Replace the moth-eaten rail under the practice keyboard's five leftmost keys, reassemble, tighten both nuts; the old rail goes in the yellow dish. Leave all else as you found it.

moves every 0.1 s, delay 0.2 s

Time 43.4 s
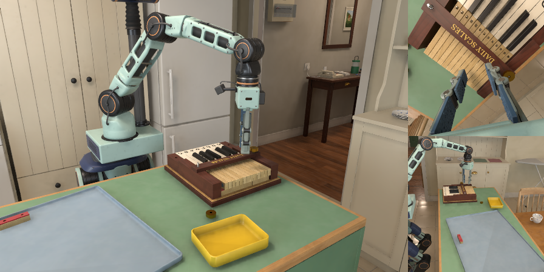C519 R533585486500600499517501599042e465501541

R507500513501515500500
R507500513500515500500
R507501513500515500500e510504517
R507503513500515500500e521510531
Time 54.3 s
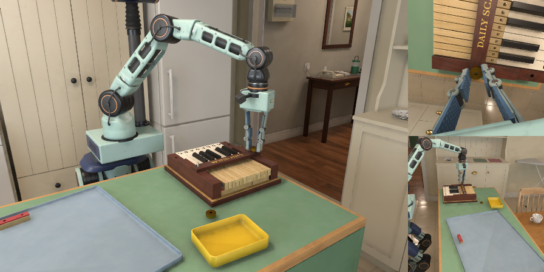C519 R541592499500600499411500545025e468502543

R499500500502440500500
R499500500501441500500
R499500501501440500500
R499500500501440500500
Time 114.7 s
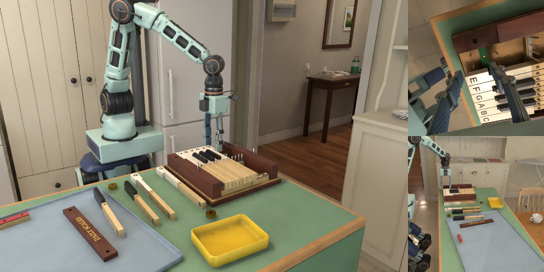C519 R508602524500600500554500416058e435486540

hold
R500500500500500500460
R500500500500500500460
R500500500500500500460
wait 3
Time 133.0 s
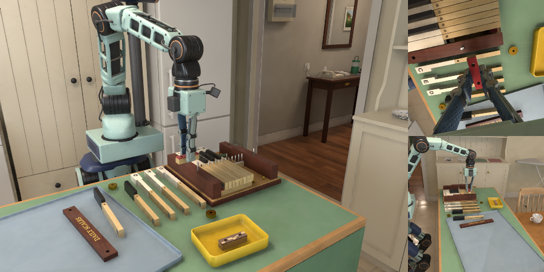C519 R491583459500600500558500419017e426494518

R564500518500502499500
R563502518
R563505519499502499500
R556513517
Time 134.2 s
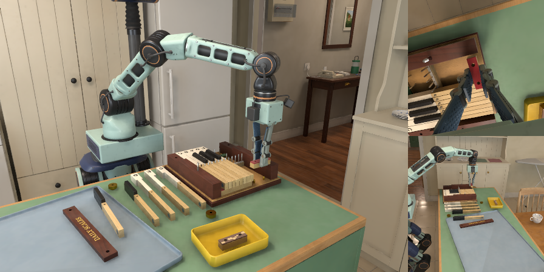C519 R542594474500600500554500416017e463516512

hold
R500500500
hold
R500501500
R499502500
R499507500
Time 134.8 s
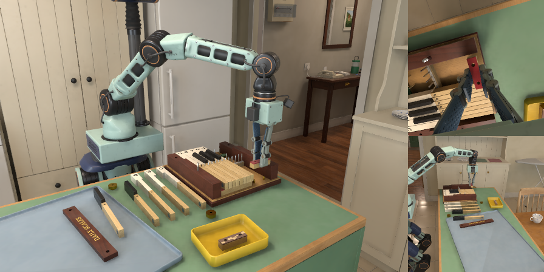C519 R542594474500600500554500416017e463516512

R500513500
R500519500
R500521500
R499521500
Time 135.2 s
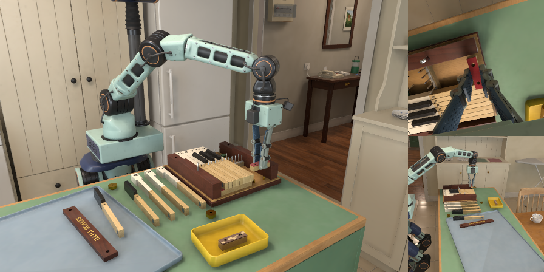C519 R542597474500600500554500416017e463517512

R500519500e500506494
R500514500
R500507500
hold
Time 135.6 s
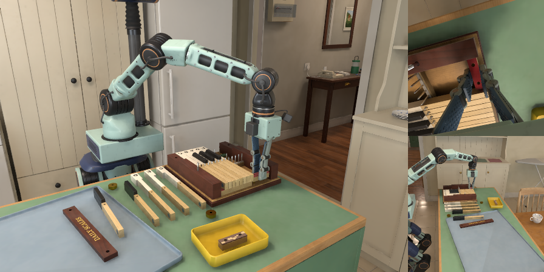C519 R542607474500600500554500416017e463519509

hold
R500501501500500500513
hold
hold
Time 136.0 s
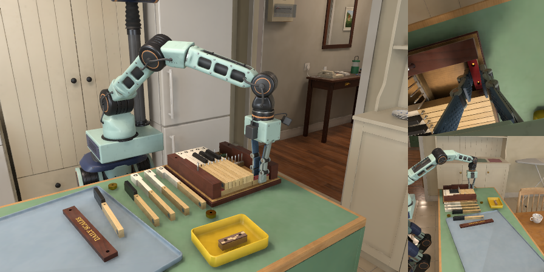C519 R542608474501600500554500416017e463519509

hold
R500497500
R500484500
R499469500
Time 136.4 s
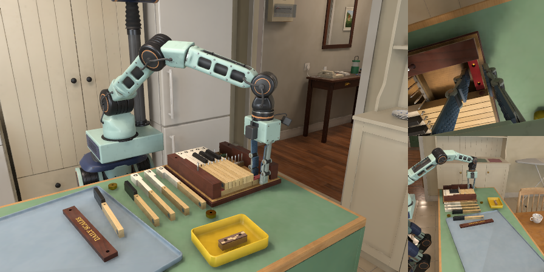C519 R542608474501600500554500416030e463519509

R492456501
R481452503
R461463508
R443479512500500501532
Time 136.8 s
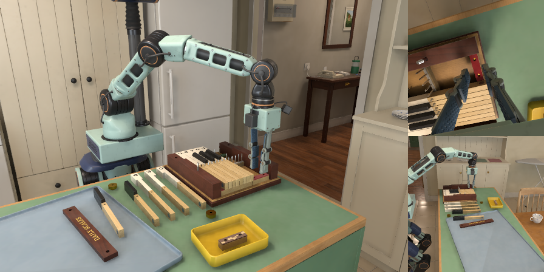C519 R540594474501600500554499416030e458512513

R433492513
R431498514
R431501515
R431500515
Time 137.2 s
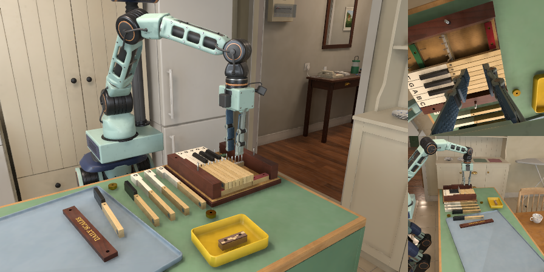C519 R519585479501600499554499416037e442497519

R431500514
R432502514
R433507514
R437514513
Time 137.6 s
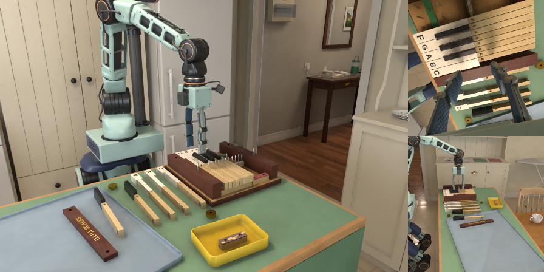C519 R489586485501600499554499416062e424485536

R449527510
R464537507501500501500
R481536504
R493527502
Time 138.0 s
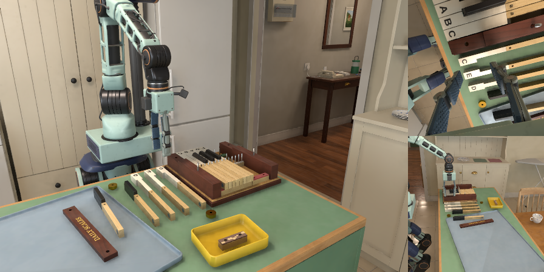C519 R461594491501600499555499416062e417480553

R499514501
R500504500500500500500
hold
hold
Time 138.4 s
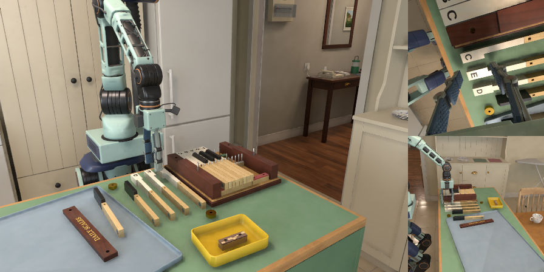C519 R458604491500600500555500416062e417481549

hold
hold
R500508500
R500516500
R500519500
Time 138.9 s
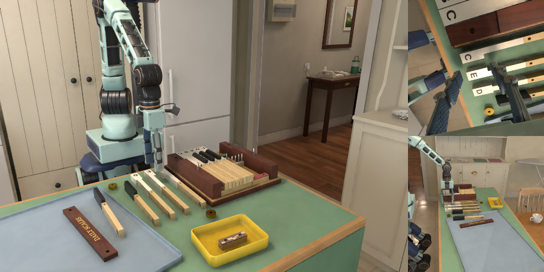C519 R458604491500600500555500416062e417481549

R500517501
R500511501
hold
hold
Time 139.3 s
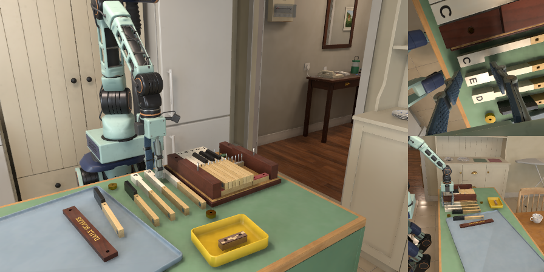C519 R458611491500600500554500416062e418482543

R500499500500500500460
R500500500500500500460
R500500500500500500460
R500500500500500500460
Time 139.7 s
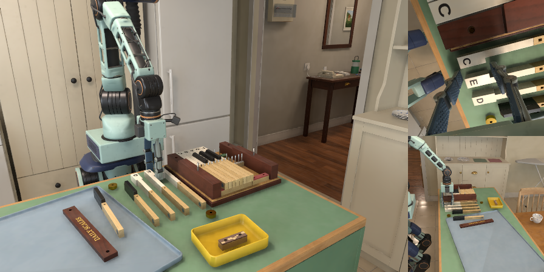C519 R458612491500600500555500416054e418482542

R500500500500500500490
R500500500500500500490
R500500500500500500490
hold
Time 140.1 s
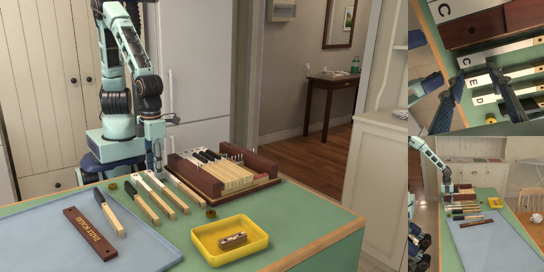C519 R458612491500600500555500416049e418482542

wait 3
R501484500
R502467500
R506452503
R513447508
R527452517
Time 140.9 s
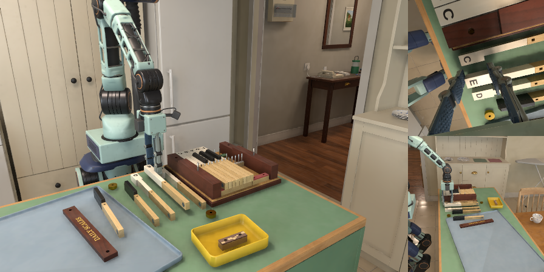C519 R458603492500600500555500416049e417480552

R541463526
R552478533
R557491536500500500500
R559499537
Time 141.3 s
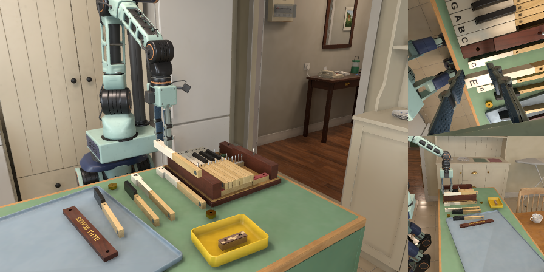C519 R469585499500600500554500416049e417480560

R558503537
R554510535e518507466
R545518529
R529522518
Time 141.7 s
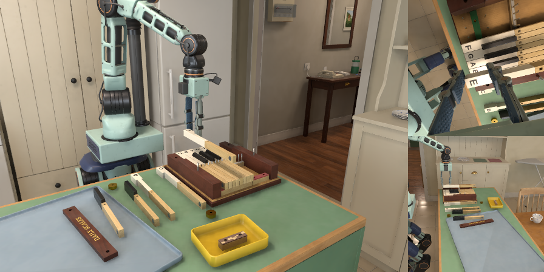C519 R494583515499600500554501416049e422481552

R514522509
R504515502
R500507500
hold
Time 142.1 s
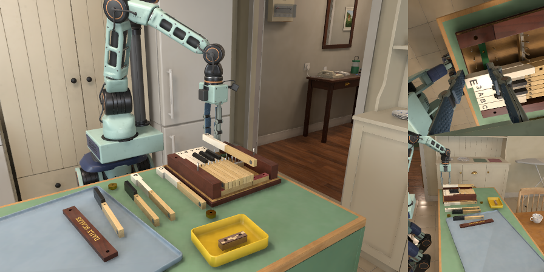C519 R508593524500600501554501416049e430485540

hold
R500500499499500500500
hold
hold
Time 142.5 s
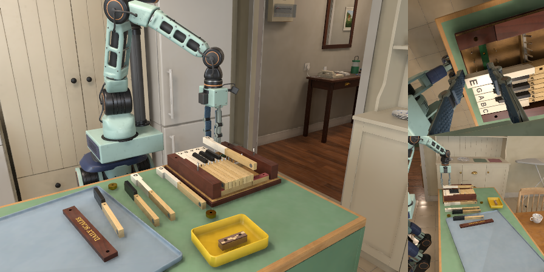C519 R508594524500600501554500416049e430485540

R501501501
R502503501
R502506501
R501507500
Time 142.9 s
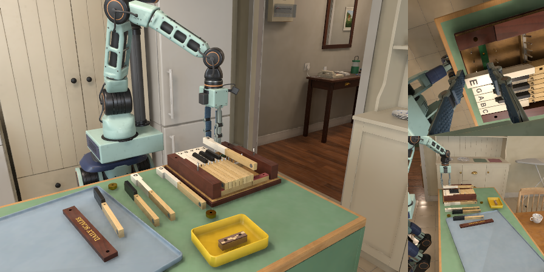C519 R508594524500600500554500416049e431485539

R500505500
hold
hold
hold
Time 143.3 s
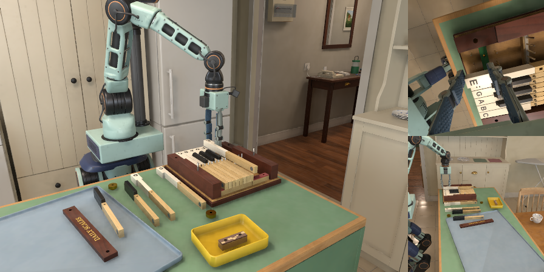C519 R508597524500600500554500416049e432486538

R500505500
R499511500
R500514500
R500512500
R500508501
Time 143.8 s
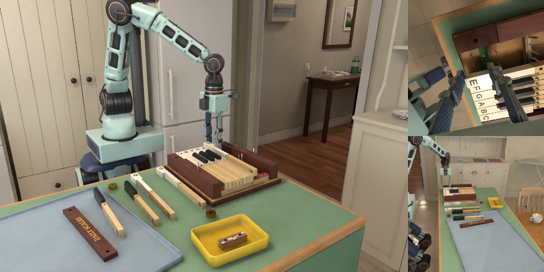C519 R508600524500600500554500416049e433486537

hold
hold
hold
R500500500500500500510
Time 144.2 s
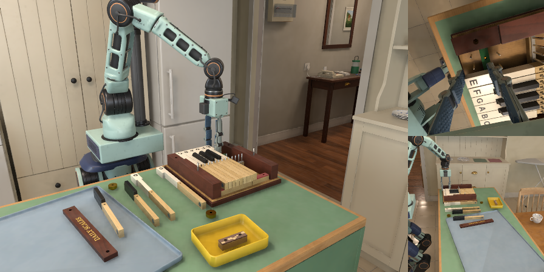C519 R508603524500600500554500416049e434487536

R500500499500500500509
hold
hold
R500497500
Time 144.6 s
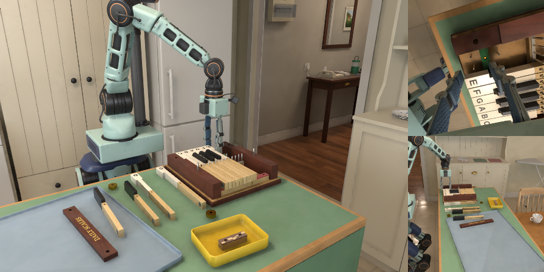C519 R508603524500600500554500416058e434487536

R500485500
R498472499
R486464492
R472464482
